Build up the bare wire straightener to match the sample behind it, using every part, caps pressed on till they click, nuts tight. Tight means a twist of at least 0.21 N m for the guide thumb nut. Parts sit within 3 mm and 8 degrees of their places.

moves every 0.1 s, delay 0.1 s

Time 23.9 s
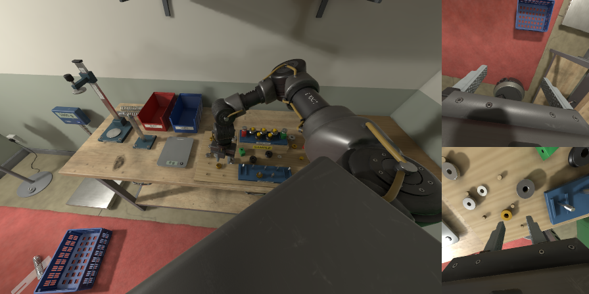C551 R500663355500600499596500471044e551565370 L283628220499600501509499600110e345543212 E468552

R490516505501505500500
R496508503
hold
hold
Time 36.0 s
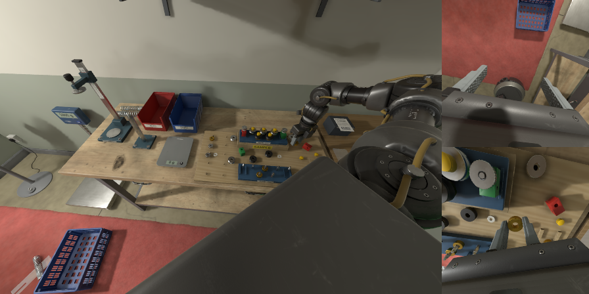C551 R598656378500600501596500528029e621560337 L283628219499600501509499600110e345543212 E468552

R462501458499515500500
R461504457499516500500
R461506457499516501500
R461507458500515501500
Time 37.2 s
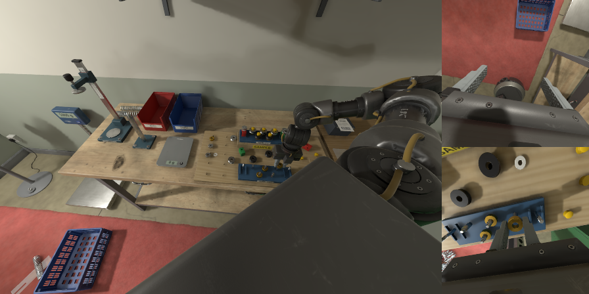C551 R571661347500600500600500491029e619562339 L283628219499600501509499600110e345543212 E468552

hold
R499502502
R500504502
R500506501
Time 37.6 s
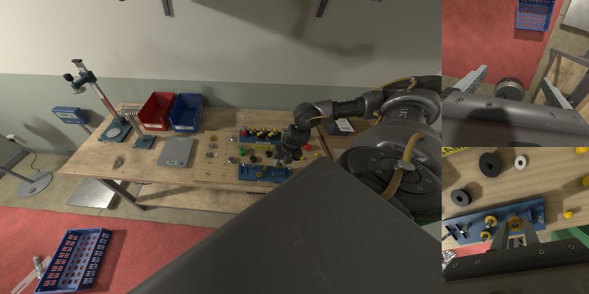C551 R571661347500600500600500491029e619562339 L283628219499600501509499600110e345543212 E468552

R500507501
R499507501
R500508501
R500508501
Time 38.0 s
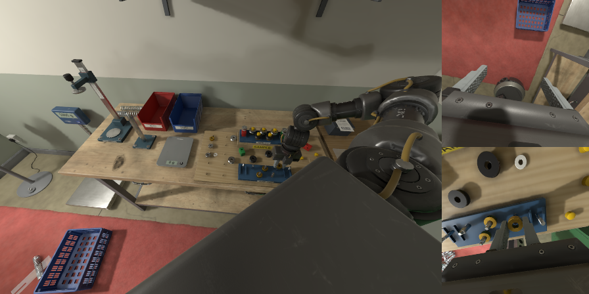C551 R571663347500600500600500491029e619562340 L283628219499600501509499600110e345543212 E468552

R500508501
R499508502
R500508501
R500508501
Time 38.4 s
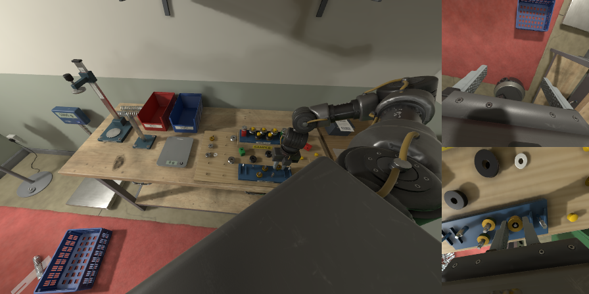C551 R571666347500600500600500491029e618563341 L283628219499600501509499600110e345543212 E468552

R499508501
R499508501
R499508501
R500508501
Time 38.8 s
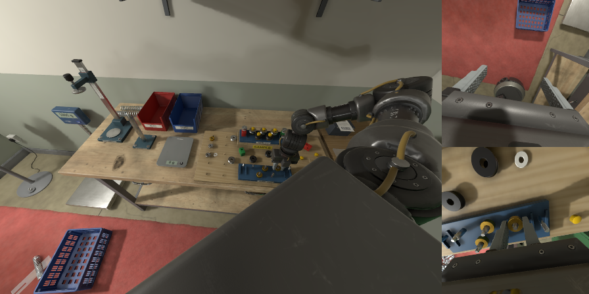C551 R571668347500600500600500491029e617564341 L283628219499600501509499600110e345543212 E468552

R500507501
R500507501
R499507501
hold
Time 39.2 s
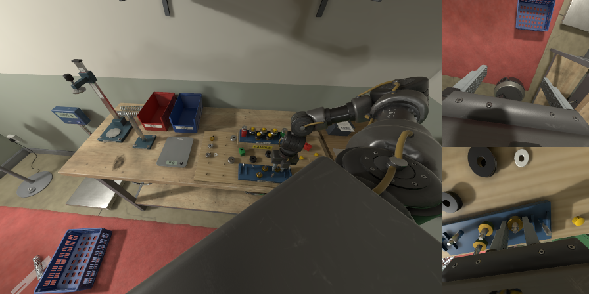C551 R571670347500600500600500491029e616565342 L283628219499600501509499600110e345543212 E468552

R500504501500500500510
hold
hold
hold
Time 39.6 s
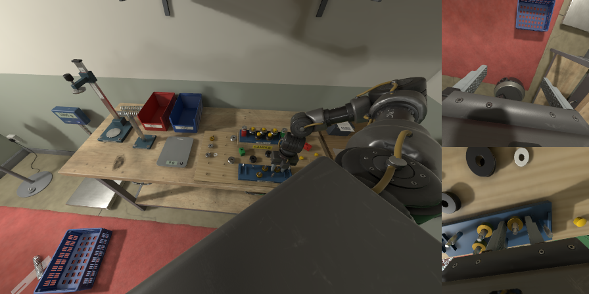C551 R571671347500600500600500491039e616565342 L283628219499600501509499600110e345543212 E468552

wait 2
R499489501
R500475501
R502458502500501500500
R508452502500502500503
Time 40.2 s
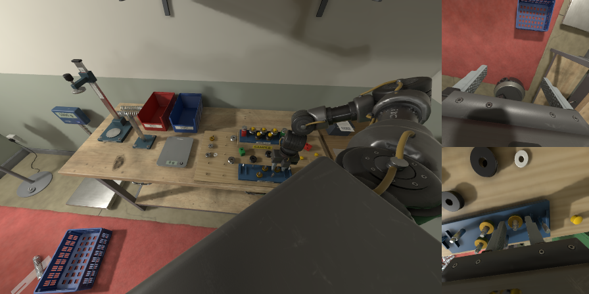C551 R571665347500600500600500491039e619562339 L283628219499600501509499600110e345543212 E468552

R523461503500504500500
R540477504499506499500e540496442
R552497506499507499500e539502437
R556510506499507500500
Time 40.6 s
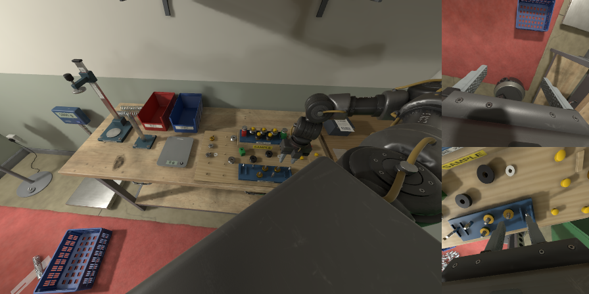C551 R582650348500600500599500485042e630560325 L283628219499600501509499600110e345543212 E468552

R558517506500507500500
R558518506500507500500
R558517506500507499500
R558516506500506499500e516501457
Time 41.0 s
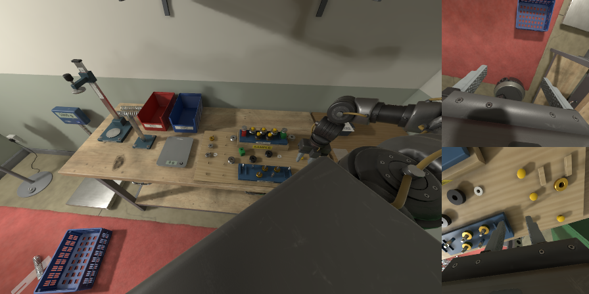C551 R604656350499600500597501475042e636560312 L283628219499600501509499600110e345543212 E468552

R558517507500506500500e513504462
R555518507501506500500
R544520506501506499500
R530519504500504499500
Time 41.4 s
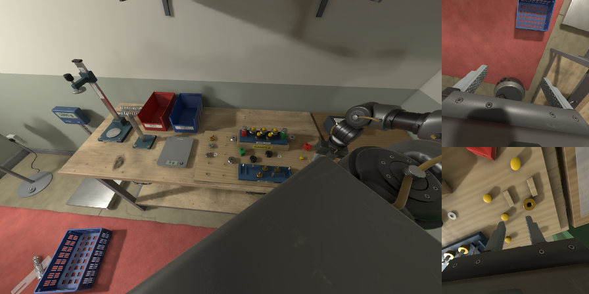C551 R626663352499600500595501468042e638562307 L283628219499600501509499600110e345543212 E468552

R514513503
hold
hold
hold
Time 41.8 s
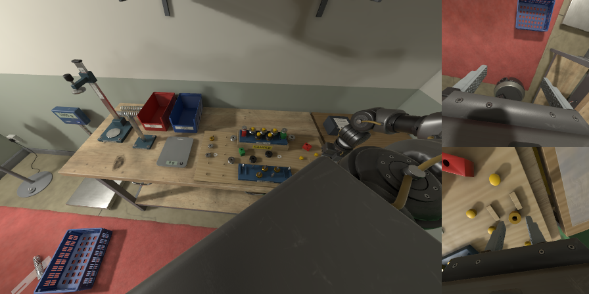C551 R631666352500600500594500465042e638562308 L283628219499600501509499600110e345543212 E468552

L495501500
hold
R499503501
R498505499500495500500
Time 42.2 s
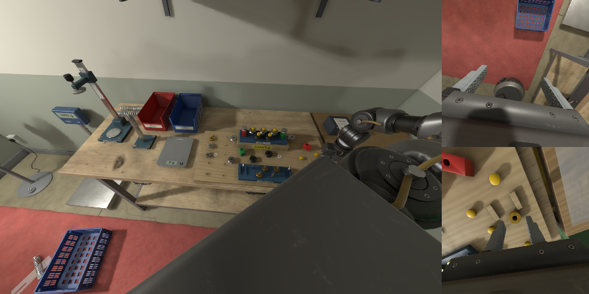C551 R631666352500600500594500465042e638562308 L283628219499600501509499600110e345543212 E468552

R497508497500490500500
R497510497500487500500
R498511499500487500500
R499511500500487500500
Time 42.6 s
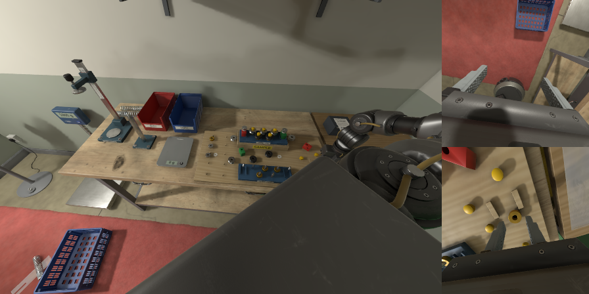C551 R631669351500600500597500477042e638562309 L283628219499600501509499600110e345543212 E468552

R499511501500489500500
R500512501500493500500e505504485
R500513501e505505486
R499513501e504502489
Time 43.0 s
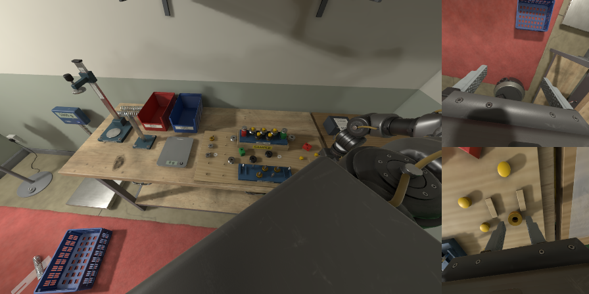C551 R631672351500600500599500490042e637563310 L283628219499600501509499600110e345544212 E468552

R499511501e504500489
R499507501
hold
hold
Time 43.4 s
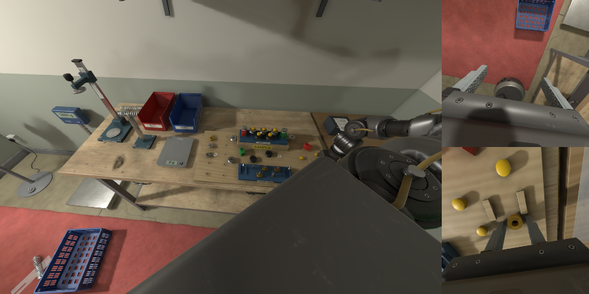C551 R631675351500600500599500490042e636563312 L283628219499600501509499600110e345543212 E468552

R499502501500500500476
hold
hold
hold
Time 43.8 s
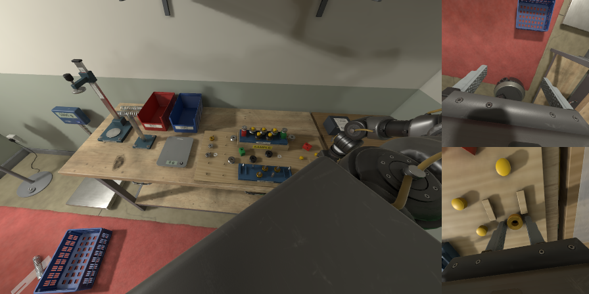C551 R630675351500600500599500490032e636563312 L283628219499600501509499600110e345543212 E468552

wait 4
R500503501
hold
hold
R497492500
R492481499
